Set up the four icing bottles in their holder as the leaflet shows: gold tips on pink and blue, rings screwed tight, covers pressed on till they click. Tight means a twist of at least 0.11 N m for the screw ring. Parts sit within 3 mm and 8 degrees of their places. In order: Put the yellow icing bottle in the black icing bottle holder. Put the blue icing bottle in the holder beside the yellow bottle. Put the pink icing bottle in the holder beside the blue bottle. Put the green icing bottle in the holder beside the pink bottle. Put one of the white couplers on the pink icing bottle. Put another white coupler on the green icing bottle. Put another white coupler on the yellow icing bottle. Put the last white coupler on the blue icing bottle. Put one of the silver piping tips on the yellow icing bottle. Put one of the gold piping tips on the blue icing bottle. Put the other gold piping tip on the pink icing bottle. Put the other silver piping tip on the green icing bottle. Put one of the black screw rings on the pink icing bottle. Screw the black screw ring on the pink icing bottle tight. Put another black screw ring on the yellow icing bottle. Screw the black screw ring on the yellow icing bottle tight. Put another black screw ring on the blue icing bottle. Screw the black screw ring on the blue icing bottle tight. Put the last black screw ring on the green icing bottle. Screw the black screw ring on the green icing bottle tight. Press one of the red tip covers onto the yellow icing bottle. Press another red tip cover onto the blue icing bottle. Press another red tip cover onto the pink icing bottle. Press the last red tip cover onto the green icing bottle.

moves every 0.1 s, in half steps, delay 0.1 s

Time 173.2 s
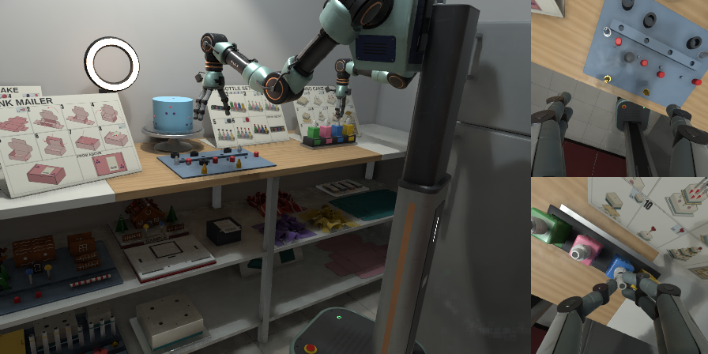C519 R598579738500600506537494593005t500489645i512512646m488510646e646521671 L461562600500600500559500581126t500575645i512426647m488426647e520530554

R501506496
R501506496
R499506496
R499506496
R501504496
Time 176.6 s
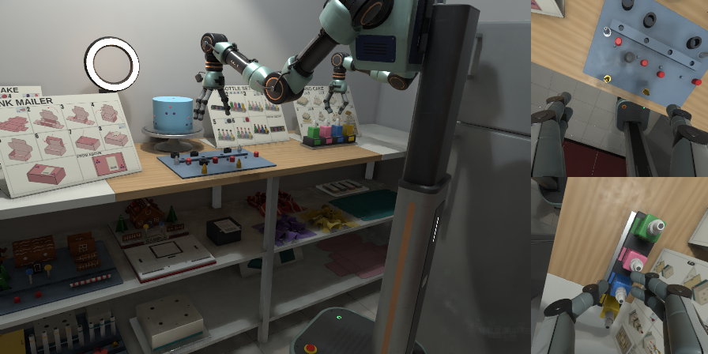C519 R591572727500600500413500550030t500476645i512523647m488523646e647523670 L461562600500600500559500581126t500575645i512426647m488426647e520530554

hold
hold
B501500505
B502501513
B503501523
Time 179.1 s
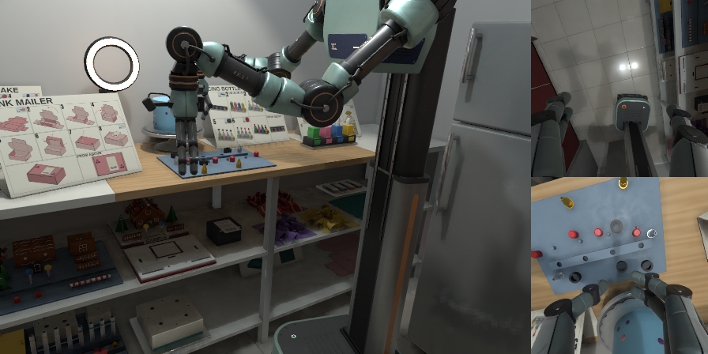C519 R438572635500600500409500459030t500476645i512523647m488523646e516523648 L465562456500600500469500595126t500575645i512426647m488426647e537530477

B504501528
B502501519
B501501509
hold
hold
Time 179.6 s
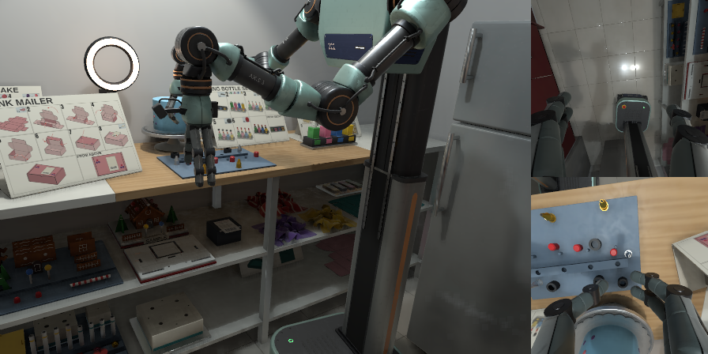C519 R429572619500600500413500451030t500476645i512523647m488523646e506523639 L473562444500600500460500592126t500575645i512426647m488426647e543530471

hold
hold
hold
hold
hold
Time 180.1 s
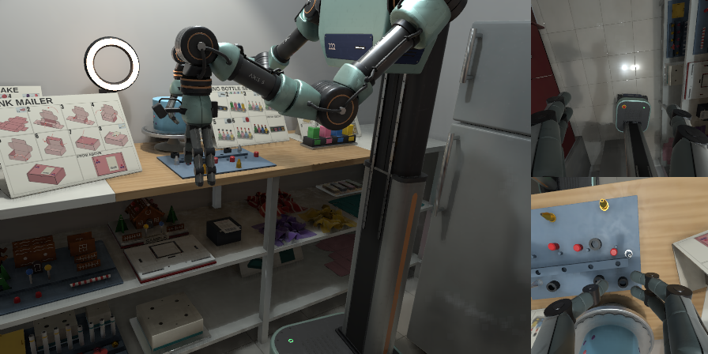C519 R429572620500600500413500451030t500476645i512523647m488523646e506523639 L473562444500600500461500592126t500575645i512426647m488426647e543530471

hold
R502506498500494500500
R499516494500486500500
R498524490500468500500
R498528490500448500500
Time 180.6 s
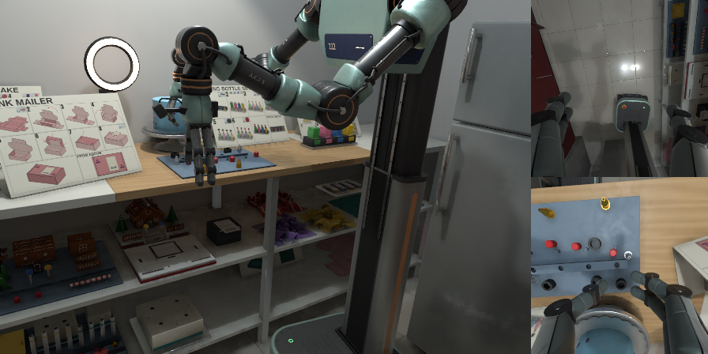C519 R428576619500600499420500440030t500476645i512523647m488523646e506524637 L473562444500600500461500592126t500575645i512426647m488426647e543530471

R498532488500430500500
R496532491500420500500
R496532491498414500500
R496532489498412500500
R496532489498414500500
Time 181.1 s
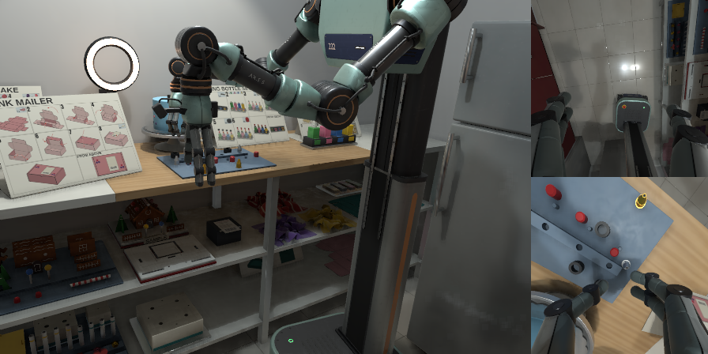C519 R427584616501600499472499404030t500476645i512523647m488523646e505527632 L473562444500600500461500592126t500575645i512426647m488426647e543530471

R495532487498414500500
R496530489498414502500
R498532488498412500500
R496532491498414500500
R497530493498420502500
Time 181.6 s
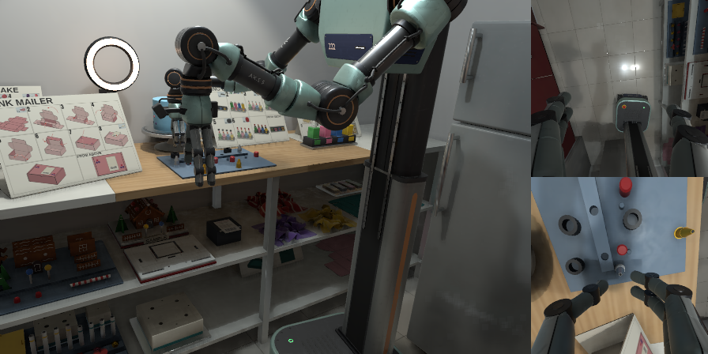C519 R425594613503600498550497413030t500476645i512523647m488523646e503530625 L473562444500600500461500592126t500575645i512426647m488426647e543530471

R501524494498434502500
R503518495498450500500
R502510500498466500500
R502506500500478502500
R504502499500488502500
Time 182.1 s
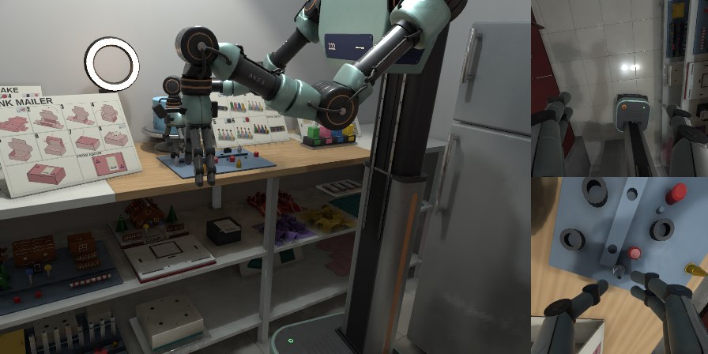C519 R424599613503600497585496447030t500476645i512523647m488523646e502531621 L473562444500600500461500592126t500575645i512426647m488426647e543530471

R504500499500494500500
hold
hold
hold
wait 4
R504506499
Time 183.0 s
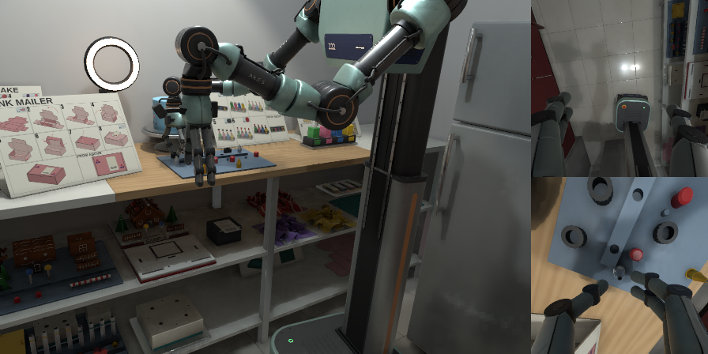C519 R424600613503600498587496451030t500476645i512523647m488523646e502531621 L473562444500600500461500592126t500575645i512426647m488426647e543530471

R504518499
R502530500
R502534502
R502530502
R502522500502498502500
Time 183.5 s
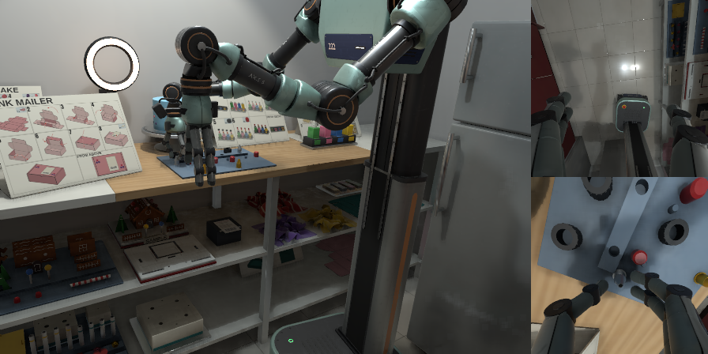C519 R424606613503600498587496451030t500476645i512523647m488523646e501531618 L473562444500600500461500592126t500575645i512426647m488426647e543530471

R504512497
R504504499
hold
hold
hold
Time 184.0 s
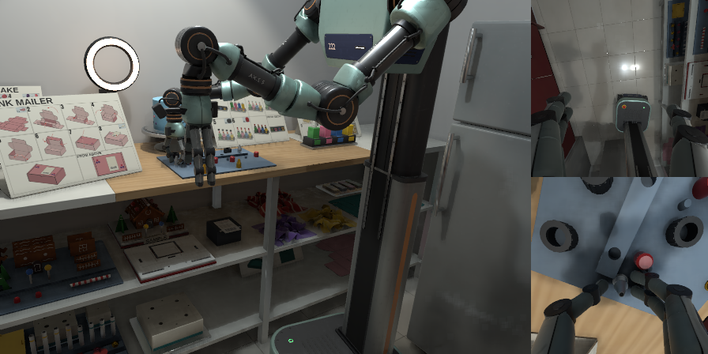C519 R424610613503600499587497452030t500476645i512523647m488523646e500531617 L473562444500600500461500592126t500575645i512426647m488426647e543530471

Rt500505500i500495500m500496501
hold
Rt500505500i500495500m500496500
Rt500505500i500495500m500494500
Rt500505500i500495500m500494500
Rt500505500i500495500m500495500
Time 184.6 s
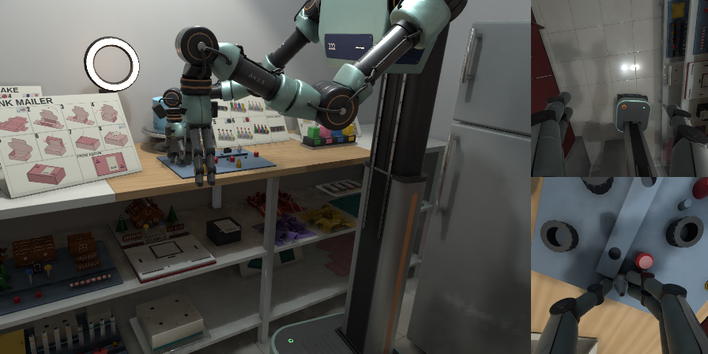C519 R424610613503600499587497452017t500482645i512517647m488517647e500531617 L473562444500600500461500592126t500575645i512426647m488426647e543530471

Rt500505500i500495500m500494500
R504494499t500501500i500495500m500494500
R504486499t500502499i500498499m500498499
R504474501t500506497i500496498m500496498
R508452509t500510496i500495497m500495497
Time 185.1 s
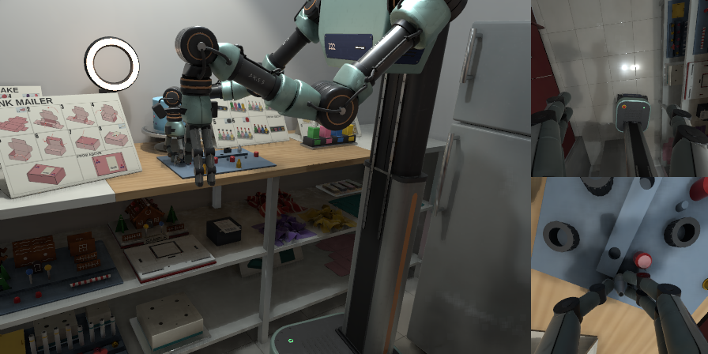C519 R424608613503600499587497452011t500485646i512513647m488513647e501531618 L473562444500600500461500592126t500575645i512426647m488426647e543530471

R514430520t500510496i500494497m500494497
R522412541500496502500
R529404553500492502500
R531402555500490502500
R530404551500490502500m500493498
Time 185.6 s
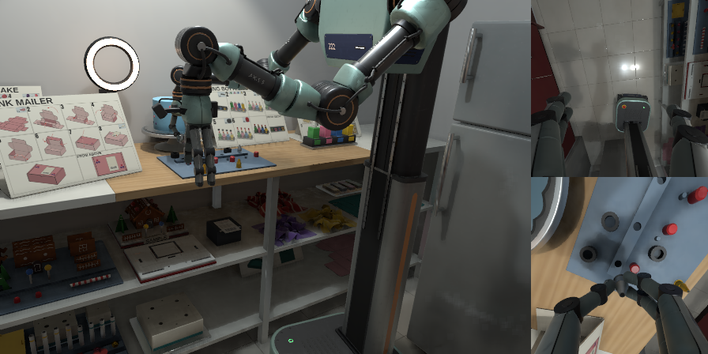C519 R429588622501600500589499455009t500486645i512513646m488513646e507528632 L473562444500600500461500592126t500575645i512426647m488426647e543530471

R527416544500492500500
R521434535500494500500
R515454524500496500500
R511470514500496500500
R508482509
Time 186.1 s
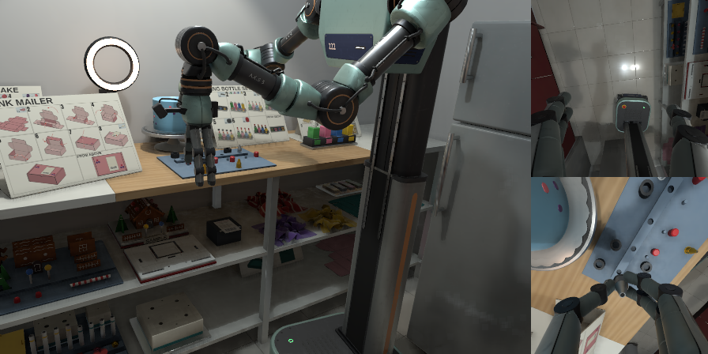C519 R434570632500600501592500461009t500486645i512513646m488513647e511513653 L473562444500600500461500592126t500575645i512426647m488426647e543530471

R505490505
hold
R504496499
hold
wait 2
B499499495
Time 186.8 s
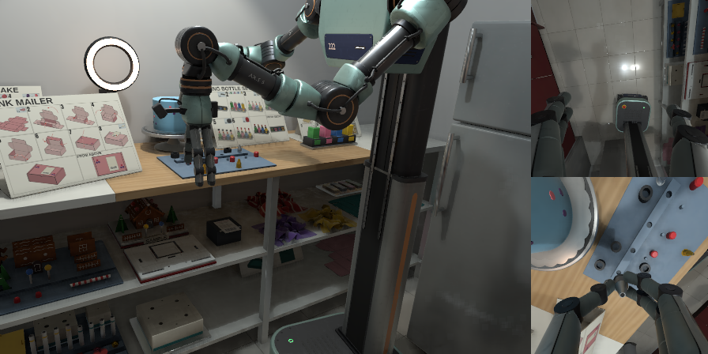C519 R434569633500600500592500461009t500486645i512513646m488513647e512511654 L473562444500600500461500592126t500575645i512426647m488426647e543530471

B498497487
B496496477
B495494468
B493492459
B492490452
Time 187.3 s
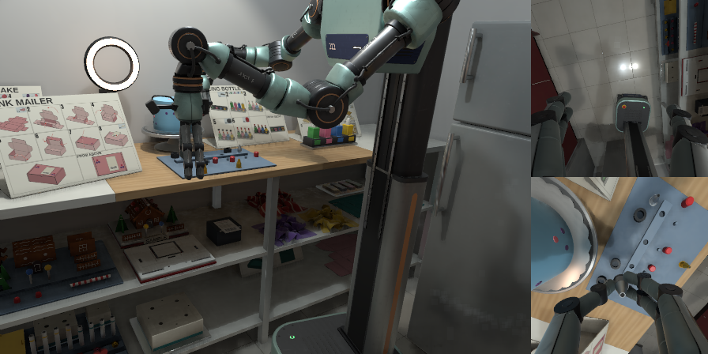C519 R442569647500600500589500454009t500486645i512513646m488513647e519511660 L466562456500600500468500595126t500575645i512426647m488426647e539530476

B490489443
B489489436
B488488432
B487486426
B487486424
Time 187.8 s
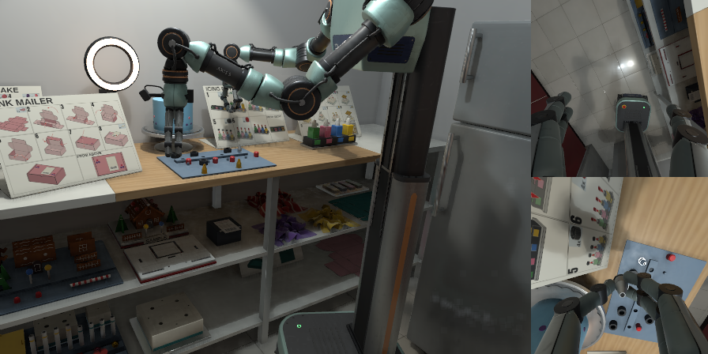C519 R477569690500600500574500433009t500486645i512513646m488513647e557511684 L450562499500600500493500600126t500575645i512426647m488426647e526530502

B486485418
B486485418
B486485418
B486486419
B486486420
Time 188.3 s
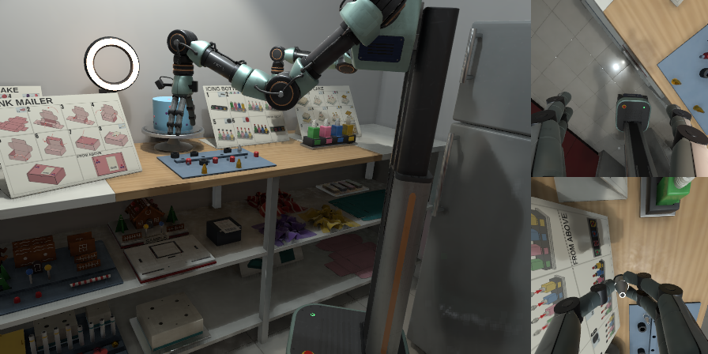C519 R524569725500600500553500415009t500486645i512513646m488513647e594511696 L447562548500600500521500598126t500575645i512426647m488426647e520530526

B486486424
B488487429
B489488434
B490488438
B491490446
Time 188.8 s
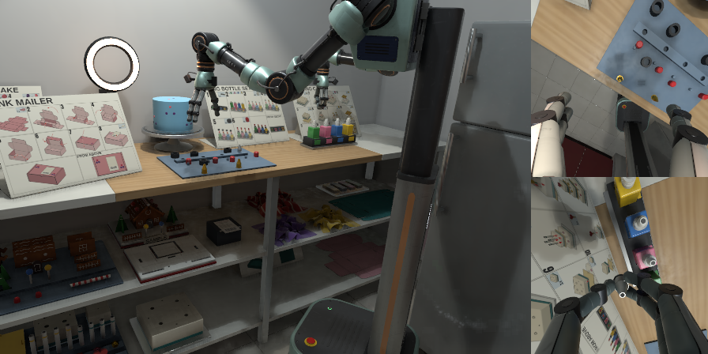C519 R578569744500600500528500404009t500486645i512513646m488513647e639511698 L456562595500600500546500589126t500575645i512426647m488426647e521530555

B492492455
B494493464
B495494472
B497496481
B498499490
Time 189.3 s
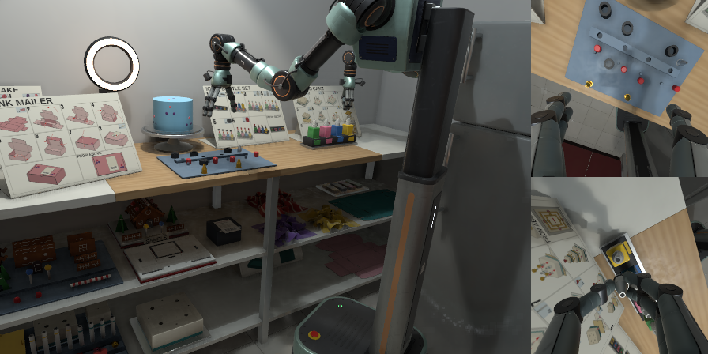C519 R609569748500600500514500401009t500486645i512513646m488513647e665511693 L466562618500600500558500581126t500575645i512426647m488426647e525530571

hold
hold
hold
hold
hold
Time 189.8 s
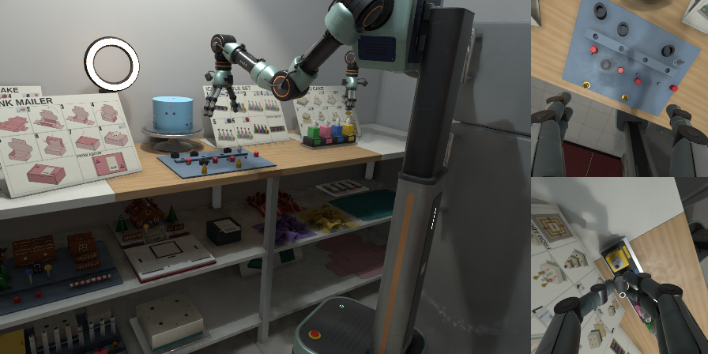C519 R610569748500600500513500401009t500486645i512513646m488513647e667511692 L467562620500600500559500581126t500575645i512426647m488426647e526530573

hold
hold
hold
R500506500498500500500
R503514504496498501500
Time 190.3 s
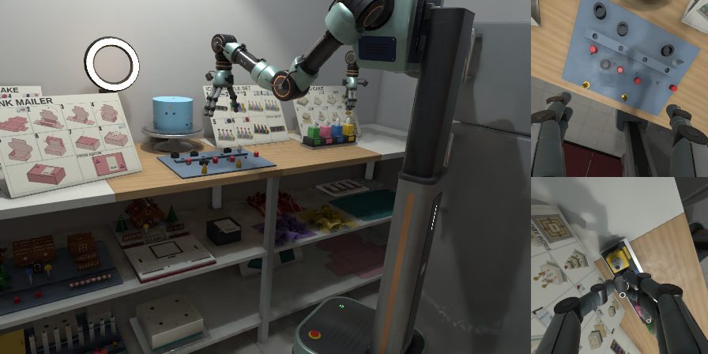C519 R611569749500600500513500401009t500486645i512513646m488513647e667511692 L467562620500600500559500581126t500575645i512426647m488426647e526530573

R503518506496498501500
R503518506496498501500
R502512502
R502504500
R501500496500500500500
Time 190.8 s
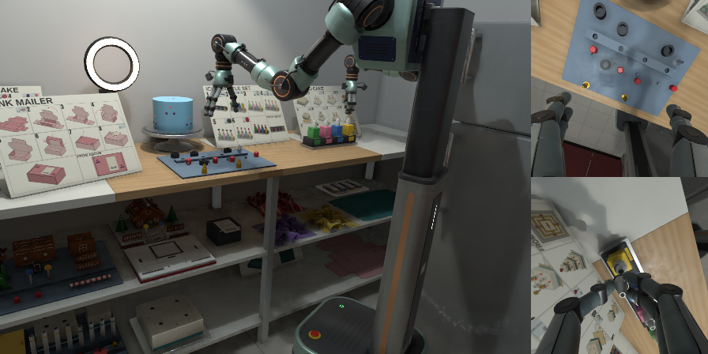C519 R611574750500600496515496401009t500486645i512513646m488513647e663515692 L467562620500600500559500581126t500575645i512426647m488426647e526530573

hold
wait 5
R504498497
R506502497
R507504497
R507504497500500502500
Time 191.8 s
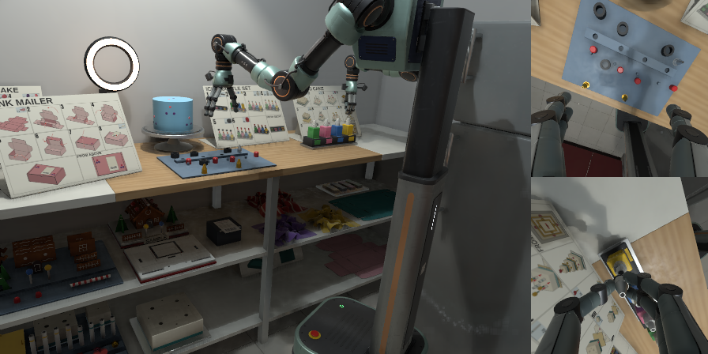C519 R612575750500600496515496401009t500486645i512513646m488513647e663515692 L467562620500600500559500581126t500575645i512426647m488426647e526530573

R507504497
R507506497
R506508497
R504508497
R501508496
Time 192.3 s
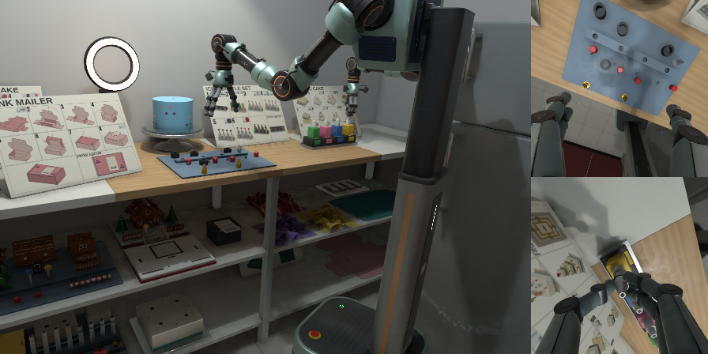C519 R613577750499600496515496401009t500486645i512513646m488513647e665515691 L467562620500600500559500581126t500575645i512426647m488426647e526530573

R501508496i500495499m500492497
R501506496
R502506498
R502508498
R500508498
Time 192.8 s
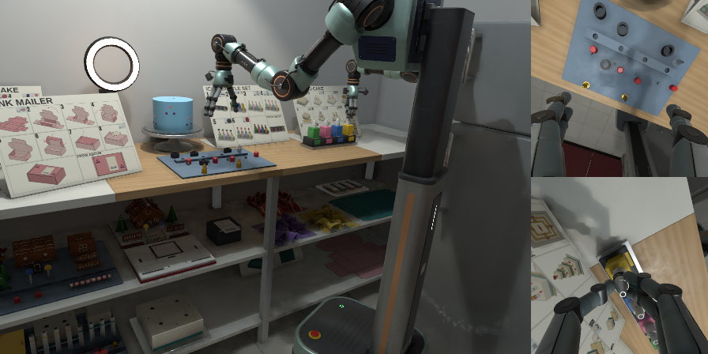C519 R613580750499600496515496401009t500487645i512513647m488513647e664516690 L467562620500600500559500581126t500575645i512426647m488426647e526530573

R499506496
R501504496
R501502496
hold
hold
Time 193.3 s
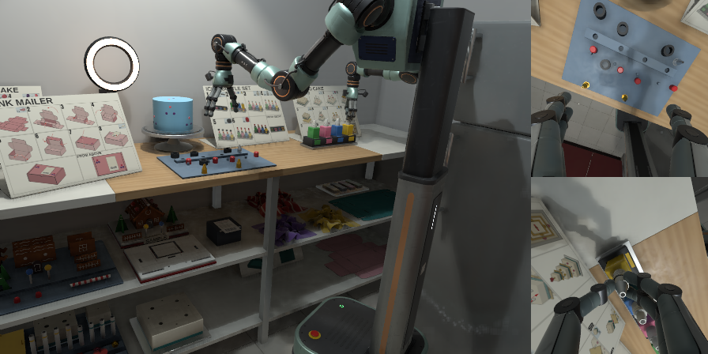C519 R613582750499600496515496401009t500487645i512513647m488513647e663518690 L467562620500600500559500581126t500575645i512426647m488426647e526530573

hold
Rt500504499i500497499m500496499
Rt500499500i500499500m500499500
R502498498500498500500t500498500i500502500m500502500 L502498498
R502496498t500497500i500503500m500503500
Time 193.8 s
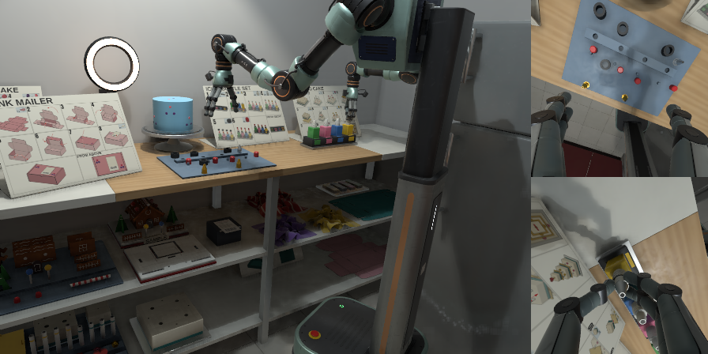C519 R613582750499600496515496401010t500486645i512513647m488513647e663518690 L467562620500600500559500581126t500575645i512426647m488426647e526530573

R502488498500500500500t500497500i500505500m500504500
R499474496t500493500i500509500m500509500
R497462493t500493500
R490456490i500505500
R475464478502492500500
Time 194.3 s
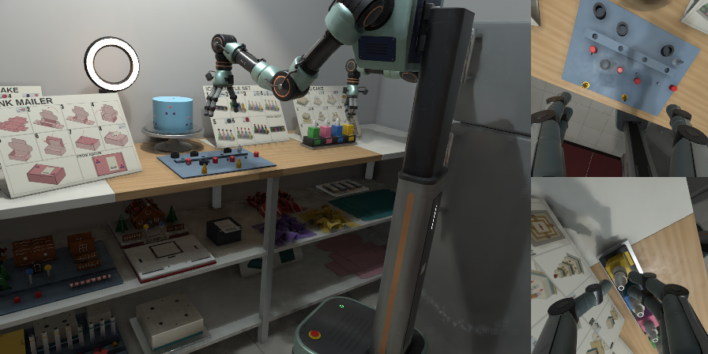C519 R613578750499600496515496401025t500479645i512521647m488521647e664515691 L467562620500600500559500581126t500575645i512426647m488426647e526530573

R463474464504484501500
R460484451504480501500
R467490443504478499500
R477494454504482499500
R486498468502488500500
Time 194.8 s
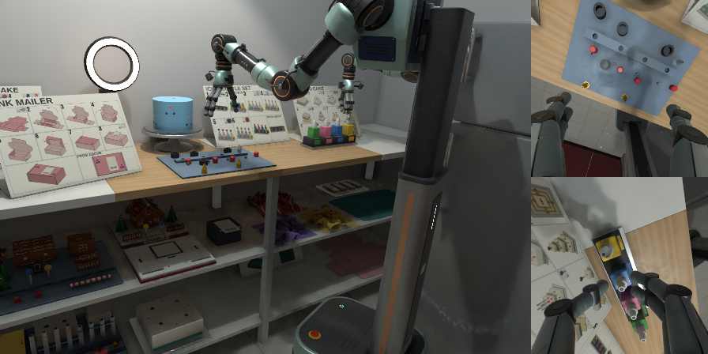C519 R604572741500600499529499404030t500476645i512523647m488523647e665517690 L467562620500600500559500581126t500575645i512426647m488426647e526530573

R492498481
R496498489500498500500
hold
hold
hold
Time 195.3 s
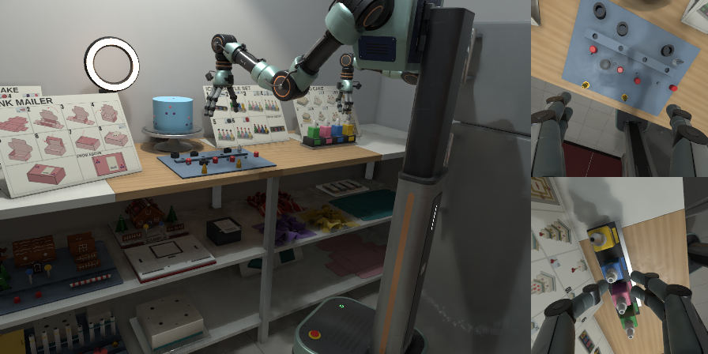C519 R602572736500600500534500406030t500476645i512523647m488523647e666518688 L467562620500600500559500581126t500575645i512426647m488426647e526530573

B500500502
B501501508
B502503518
B503504527
B504506536
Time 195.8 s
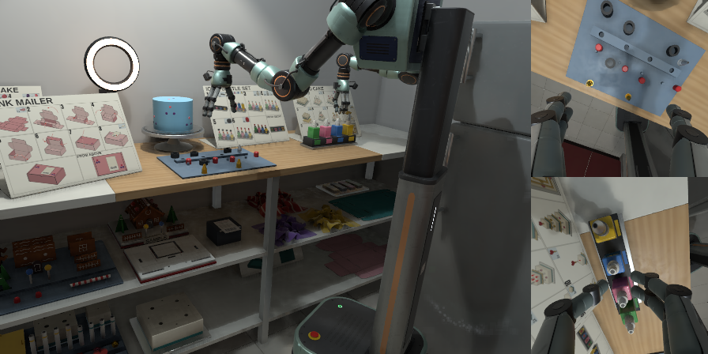C519 R595572736500600500538500407030t500476645i512523647m488523647e662518689 L465562614500600500556500583126t500575645i512426647m488426647e525530571

B504507545
B505508553
B506509560
R503496495 B506510566
B506511571
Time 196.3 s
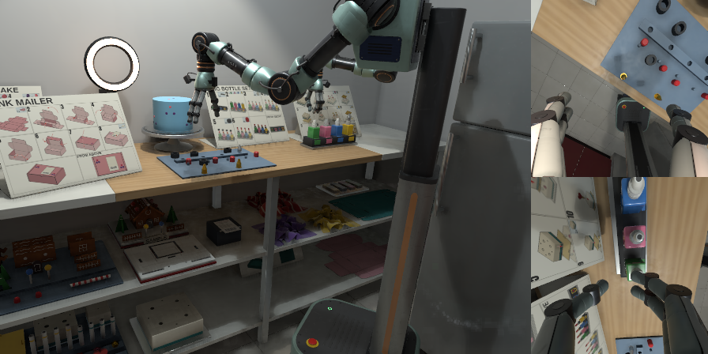C519 R560572727500600500554500416030t500476645i512523647m488523647e636518694 L455562583500600500540500592126t500575645i512426647m488426647e523530553

B507512577
B508512579
B508512582
B508512583
B507512581
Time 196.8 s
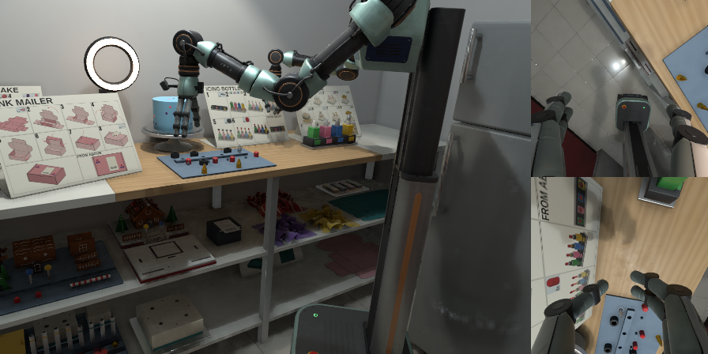C519 R506572698500600500578500438030t500476645i512523647m488523647e586518690 L452562528500600500509500600126t500575645i512426647m488426647e527530519

B507513582
B507513579
B507512576
B507510570
B506510566
